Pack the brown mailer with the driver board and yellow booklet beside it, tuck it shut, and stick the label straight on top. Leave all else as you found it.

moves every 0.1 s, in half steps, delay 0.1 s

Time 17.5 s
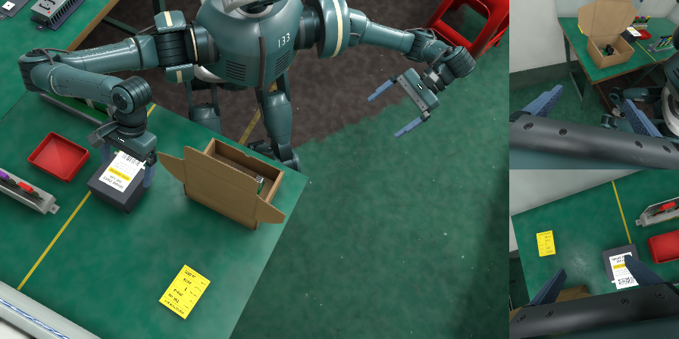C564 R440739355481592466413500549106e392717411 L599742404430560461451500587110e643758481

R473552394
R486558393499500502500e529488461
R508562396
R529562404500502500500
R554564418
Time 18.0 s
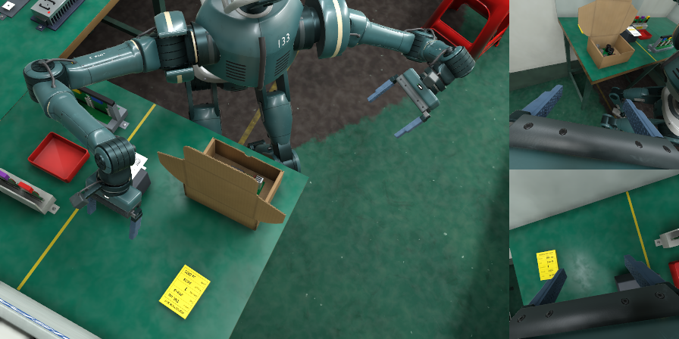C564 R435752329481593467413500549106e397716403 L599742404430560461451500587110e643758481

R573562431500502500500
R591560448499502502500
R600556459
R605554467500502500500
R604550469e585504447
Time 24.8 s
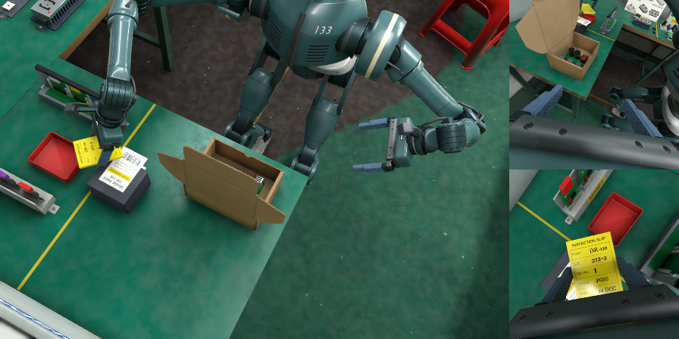C564 R415763386461590484463501593079e437713470 L580742382422560517521500598110e664758411

R558500515503490499500 L482506463497504501479
R584500523504486498500 L472506445496506499500
R598502526504484498500 L466504436494506498480
R605504528504482498500 L460498434495506497500
R607502524506482499500 L457494435498506496487
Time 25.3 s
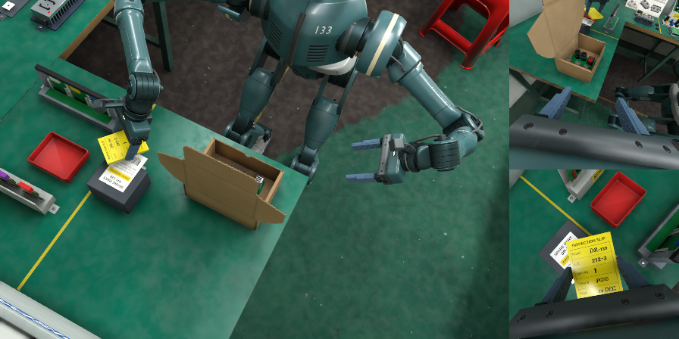C564 R433764391463591482454499589079e436712474 L574743370423562518525502597078e659755404

R609502518504480498500 L456490436499506494500
R609502514504480498500e514484483 L456488436497506493488
R609502507502478497500e521482473 L455486438497506493500
R610500498502478497500 L454486440498504492487
R610500488502476497500 L454488440498504492500e432458461
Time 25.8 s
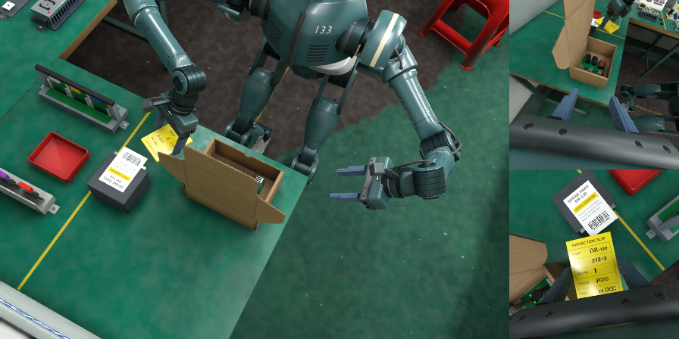C564 R461764395468592478438497579079e438708471 L563740354428566523531502595053e639753388

R608500479501476498500 L454490440497506493487e436450466
R607498471501474498500 L453494441497508493500e439444473
R605498467499474497500 L449496443497508491493e426438474
R601498458499472497500 L444502447496510488500
R599500451498472496500 L441510455495512487500
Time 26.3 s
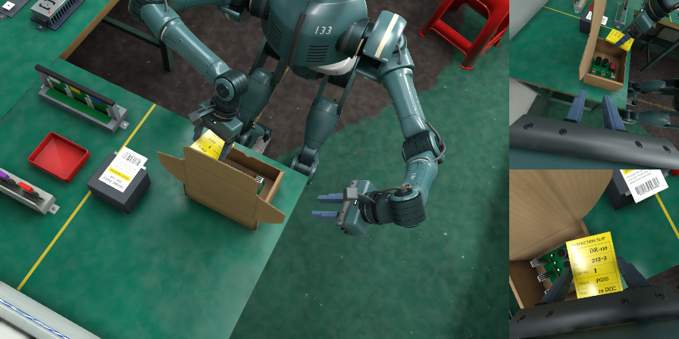C564 R489764388475593473422498563079e449706458 L550738339435571526538500593030e621739380

R590500445498472496500 L445524470495510489500
R578498446497474498500 L452530485496506492500
R557496459498480499500 L466530496
R537498474498486499500 L479522503
R518498488 L491514503
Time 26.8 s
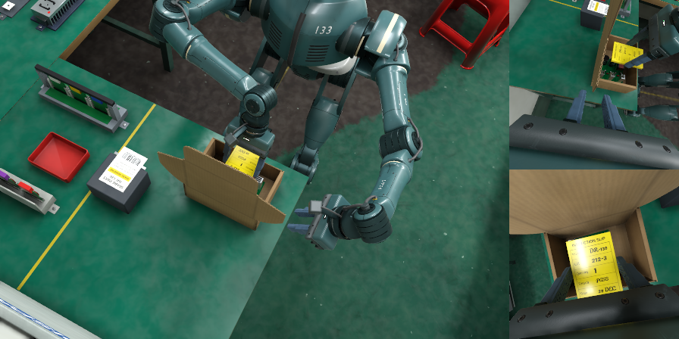C564 R509764376483593467411499545079e462708446 L538744334443577528544500590030e603732378

R505500496
hold
hold
hold
R487522484
R476544471
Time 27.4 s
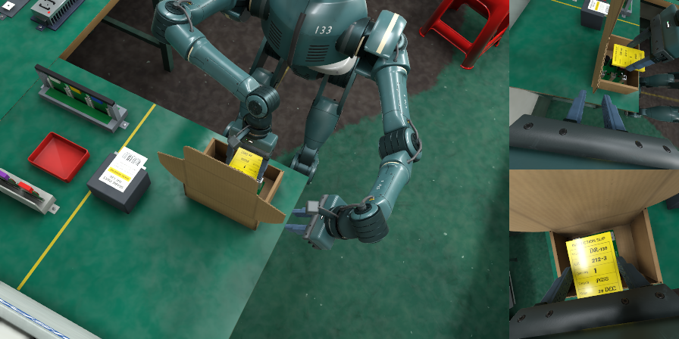C564 R510764375484593466410500543079e464708445 L538745334442577528544500590030e603733378

R476564474
R487564484
R495552494
R499534497
R500520500
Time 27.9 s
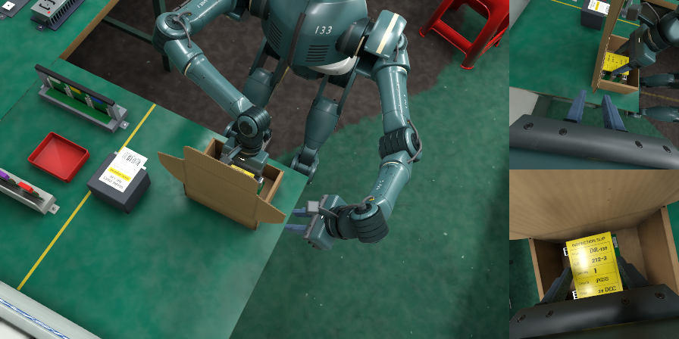C564 R506778370484593467410500543079e463716442 L538745334442577528544500590030e603733378

R500510500500502500517
hold
R500504500500500500500
hold
R500502500
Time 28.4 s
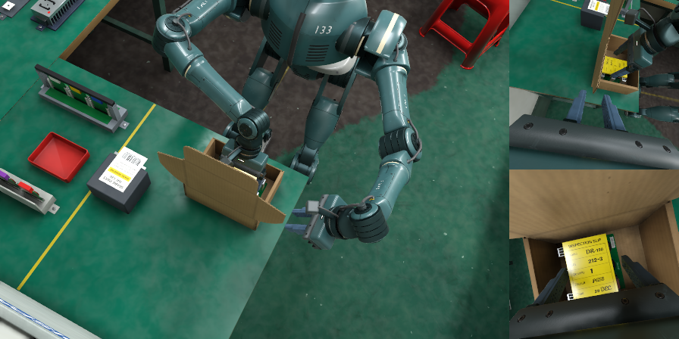C564 R506780370484593466410500544096e463717442 L538745334442577528544500590030e603733378

R500496500
R500484500502500501493
R499456502e503472507
R495432504497496501492e494462515
R482416516496482499500e468460536
R465410530494468498493e443464555
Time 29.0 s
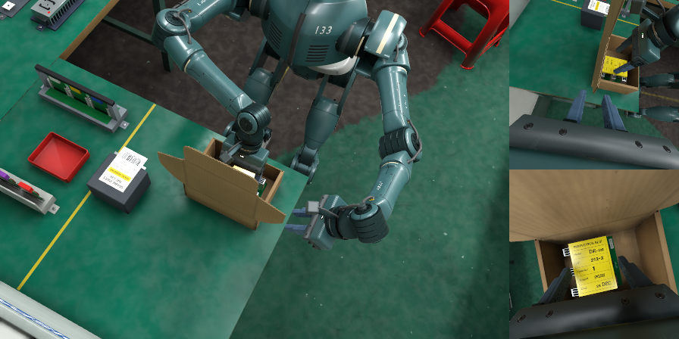C564 R505772370484593466410500543082e463713443 L538745334442577528544500590030e603733378

R456408536492462497500
R455414537492460497494
R453424533492460497500
R446430529492460497493
R438438523492460497500
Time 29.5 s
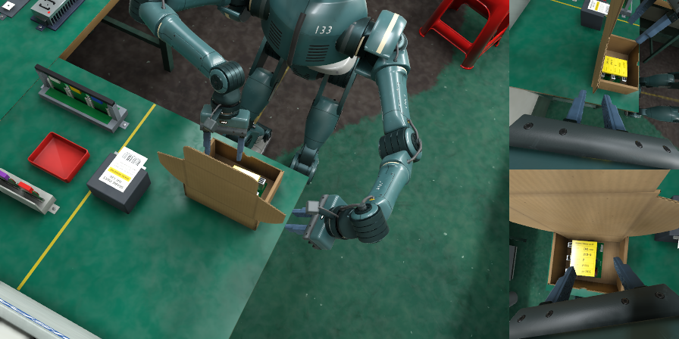C564 R495750379499590457401504512069e447706459 L538745334442577528544500590030e603733378

R432446519492460497493
R423458510492460497500
R416468503491460496494
R406480496491460496500
R402486491489460498493
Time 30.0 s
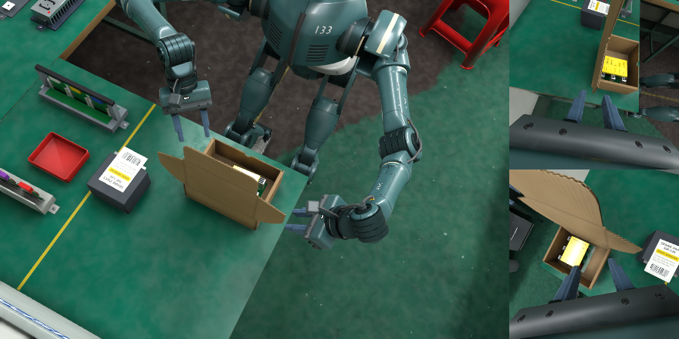C564 R477737383518587454403507476049e436711473 L538745334442577528544500590030e603733378

R409494489489460498500
R421498488489460498493
R437504489491460499500
R452506489491460499495
R466512489491458499500
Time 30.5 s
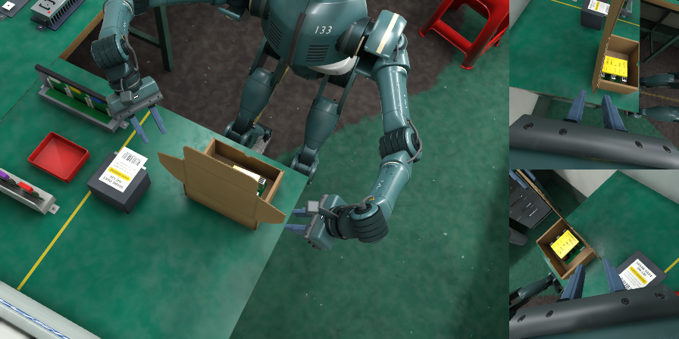C564 R455735380537582457418507443035e434718474 L538745334442577528544500590030e603733378

R478516490489460498500
R490518490489460498500
R496520492489460498500
R502526489491464499500
R508532488493470500500
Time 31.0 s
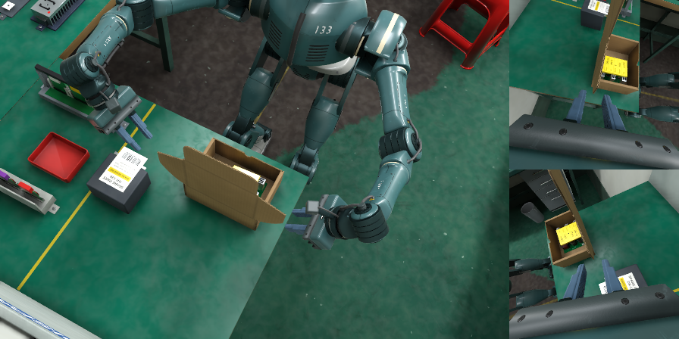C564 R450739378553578467444503417030e438722465 L538745334442577528544500590030e603733378

R515532489496482499500
R517526490
R512516493
hold
hold
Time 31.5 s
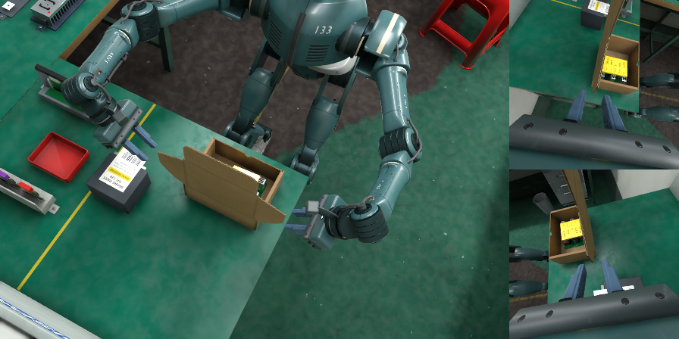C564 R453746375558576472457500410030e441725460 L538745334442577528544500590030e603733378

hold
R520524499 L484520509
R539546495500502500496 L469540517500500500496
R544554492 L463550518
R534542489500500500494 L468542515500500500492
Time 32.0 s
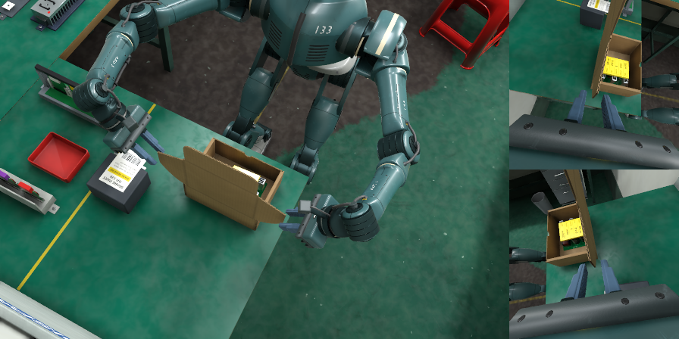C564 R458752375558576472456500410026e439728462 L534750336442577528544500590026e604736378

R524530490500500500500 L478530511
R516520491 L484520509
hold
R503502499 L499504502
hold
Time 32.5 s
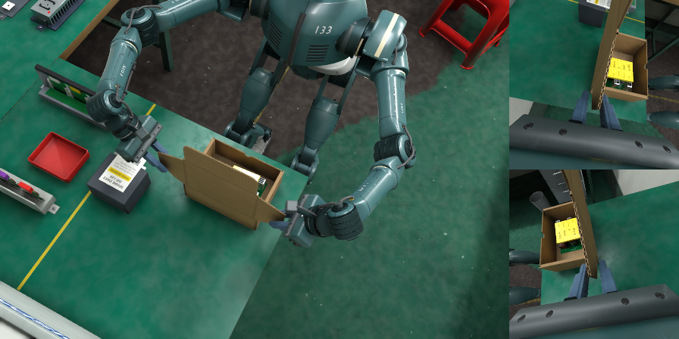C564 R463758373558577472456500410020e439732462 L529756338442577528544500590020e603741378

R500500500500500500480 L500500500500500500480
hold
hold
hold
hold
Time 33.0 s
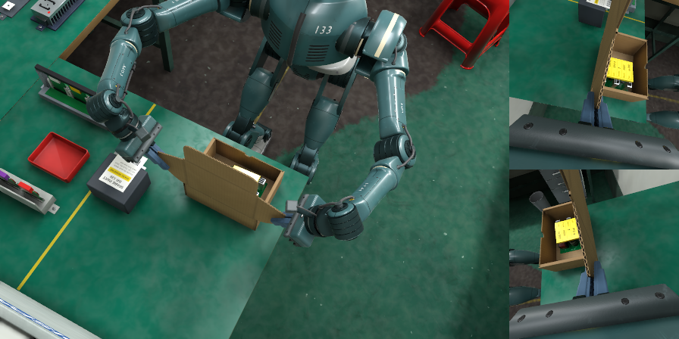C564 R463758373558577472456500410002e439732462 L529756338442577528544500590003e603741378

hold
R502500504500508500500e489494519 L501500503500492500500
R505498511500524500500 L503500509499476502500
R508498513500536500500 L506500516499464502500
R510498514500538500500 L506500519500460500500
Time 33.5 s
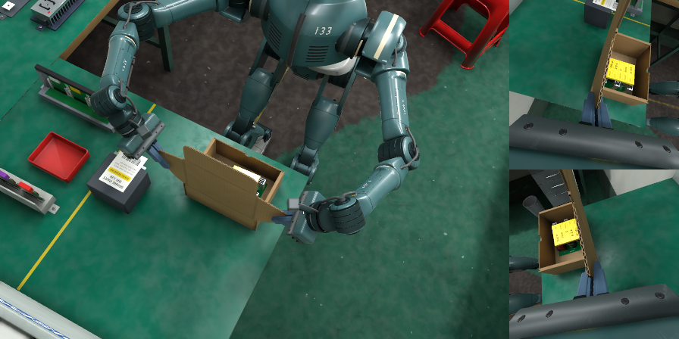C564 R463758374554577465446499416002e437731465 L530756340440577521534500594002e606744379

R510498514501540498500 L505500518502460501500
R511498512501540498500 L502500518500460500500
R511498512501540498500 L502500518500460500500
R512498511503540499500 L500500517500460500500
R513498509503542499500 L500500517500460500500
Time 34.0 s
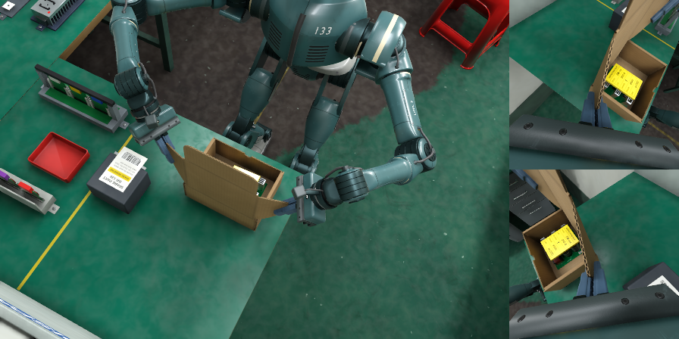C564 R466758377539576448421499439002e431730478 L531756344436577499498500600002e620749381

R514498507503542499500 L498500518500460500500
R514498507502540497500 L498500518500460500500
R514498507502540497500 L496500517500460500500
R515500506501540498500 L495502518497460501500
R518500505498542499500 L495502518496460502500
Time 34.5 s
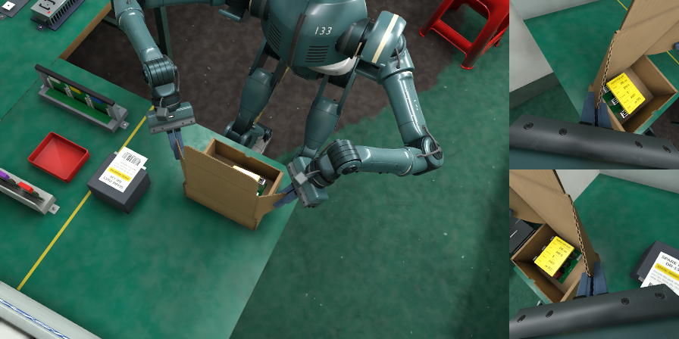C564 R470758379518576438404499471002e429726482 L530756349440576476463500593002e625750382

R518502505496542499500 L495502518493460503500
R518502505496542499500 L493502517492460504500
R517504504496540499500 L493504517492460504500
R518504502496540499500 L492504516491460506500
R518504502495542497500 L490504515493460507500
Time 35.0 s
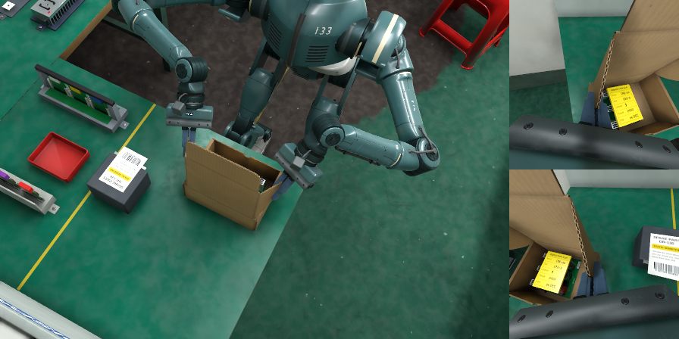C564 R475758380493572431400497507002e431722478 L528757354450573453433502574002e622751382

R517504500495542497500 L488502514493460507500
R516504498495540497500 L488502514493460507500
R517506497493540495500 L489504512492460509500
R514508500489536498500e528494456 L492506512488466511500e468496497
R511512505483524503500e518500471 L497512512479478513500e494490498
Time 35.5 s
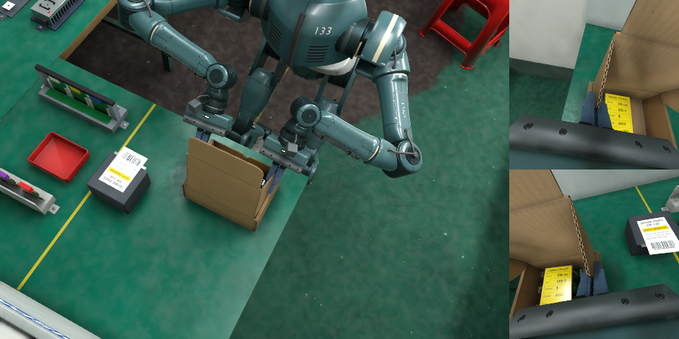C564 R479759379469566431409499541002e437721466 L525758357466568435411500546002e611752380

R509516511478516507500e510510482 L501516513473486515500e513488499
R508522513476514508500e510520482 L502520511472488517500e514496500
R508522510477512506500 L503520509472490517500e510494500
R505522511476506508500 L503520509473492515500e508472496
R505522511478504507500 L503518509474496514500e505420489
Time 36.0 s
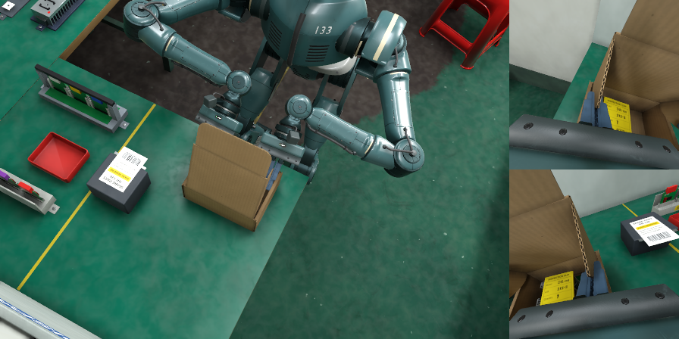C564 R482763381455545423414503551002e441724460 L524762361466548419407496536002e612750380

R505520511481502506500 L504518508475498512500e491370489
R506518509484500506500e511500488 L507516505479500510500e470354499
R507518507488500504500e524460480 L505514503483498508500e447366510
R505516506491500503500e532438478 L508510498486498507500e445394516
R502510504e522454486 L509506494e465440515
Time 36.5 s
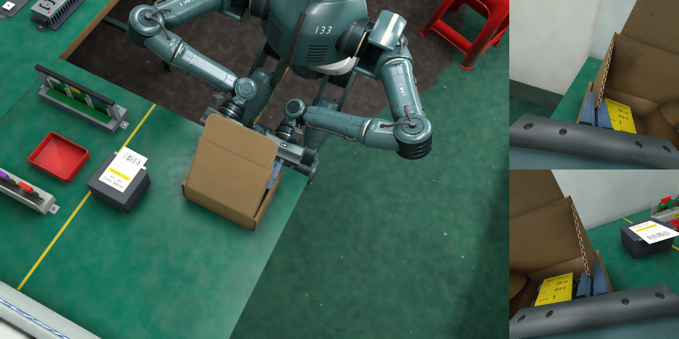C564 R483767383451527417415505552002e444725456 L525766363463529412407494537002e607721379

hold
hold
L506500495497500498513e494486505
L509500497498504496500e498470511
L513500513507504493500e507466512
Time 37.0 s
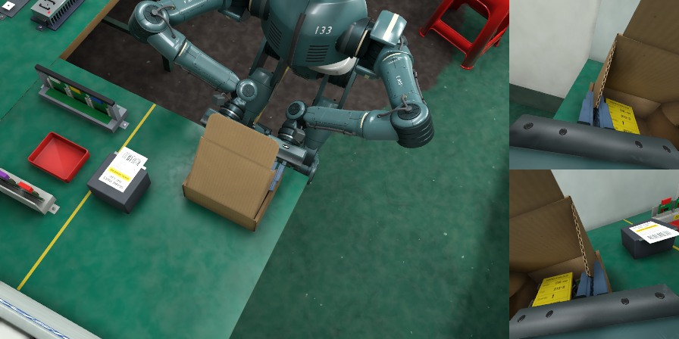C564 R483767383452525416414505551002e447719454 L526766362461526412408496539010e603711381

L516500530520500489500
L521498543526500486500
L527498550530502484500
L531498543531508483500e552470516
L534498528530512484500e571472520
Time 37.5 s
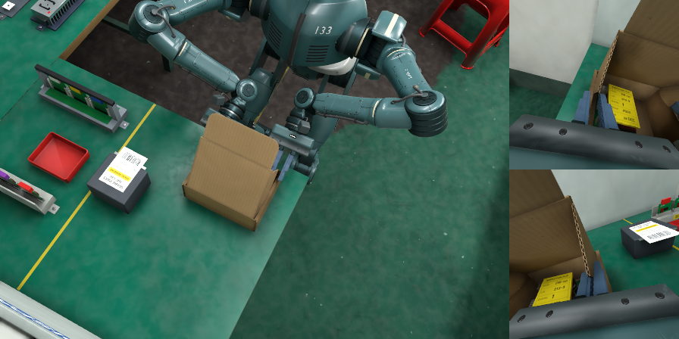C564 R483767383452526416414505551002e447719454 L531766371463547420409498541015e608704384

L542496507527518485500
R501504503 L548492489522520486500
L556484478513514492500
L557476473505508496506e609534528
L546468468501516496500e598540533
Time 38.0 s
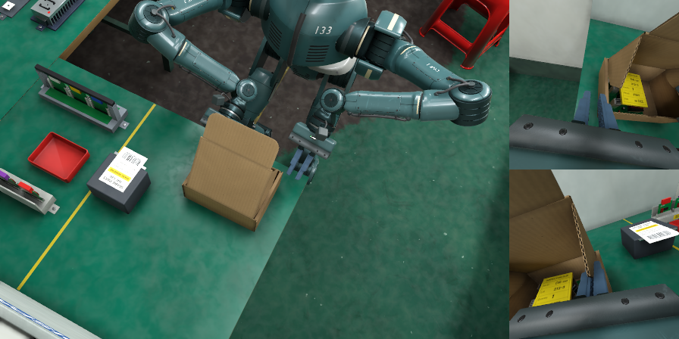C564 R483767383452526416414505551002e447719454 L543763371459564435415499553015e632701391

L533462467498528492510e587540535
L517462468497536491500e567528533
L506464473497540491507
L496462473498540489500
L489458473498540489506
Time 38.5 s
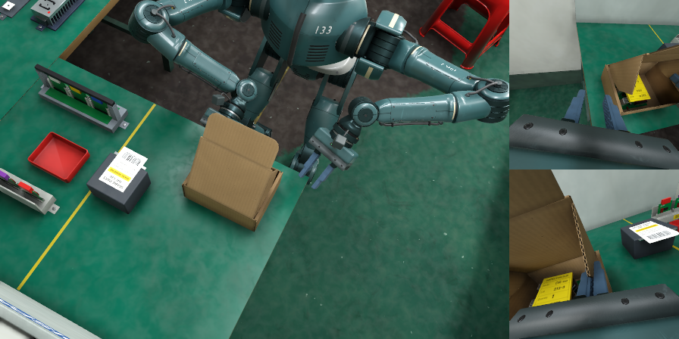C564 R483767383452526416414505551002e447719454 L549754363447566447433505574033e652710399

L480452472497540491500
L472448474498542492505
L461446471498542492500
L454444471498540492506
L449442472497540493500
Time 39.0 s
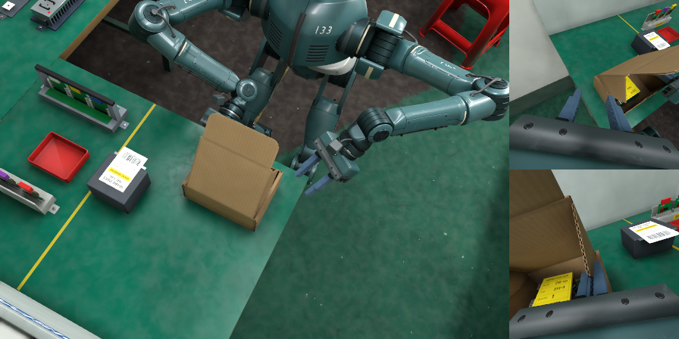C564 R483767383452525416414505551002e447719454 L543740355437570467464511593049e650707398

L444442479497540493506
L443448488497540493500
L441454498499540494503
L440464510499542494500e428486478
L440476524497540493500e430488482
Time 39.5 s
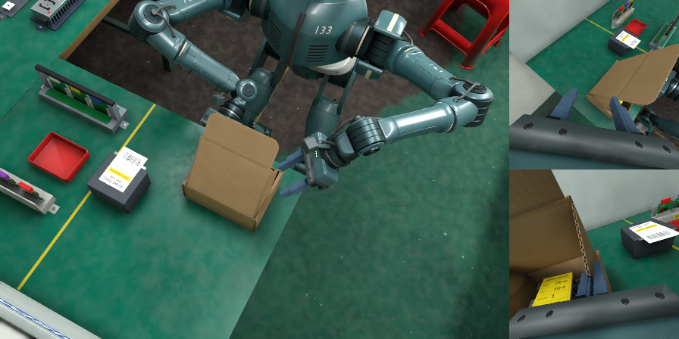C564 R483767383452525416414505551002e447719454 L528727351433573490499513599059e633702390

L439486540497540493500e432490485
L439496550499540494500e437494489
L444500554498538496500e441496491
L448502552498532496500e445500492
L460502541498524496500
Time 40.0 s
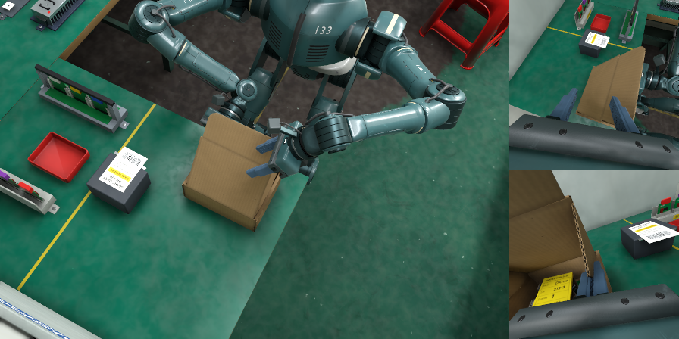C564 R483767383452525416414505551002e447719454 L513725363437577512534514593059e615700387

L475502526499516497500
L489500512
L498500503500502500500
R501504503499500497500
hold
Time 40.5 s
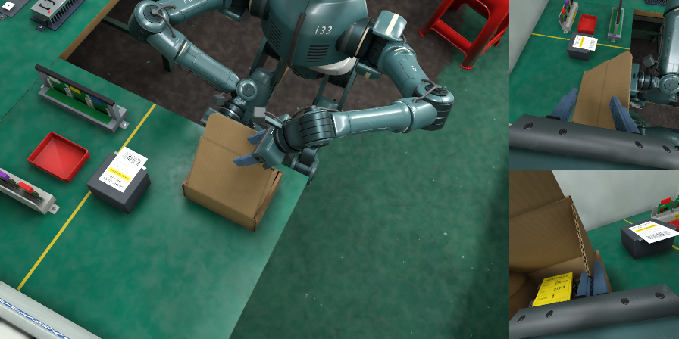C564 R483767383452525416414505551002e447719454 L508725368440578517543514589059e609700386

hold
L504516519501500498500
L510532536
L512538535503500499500
L509534523503500499500
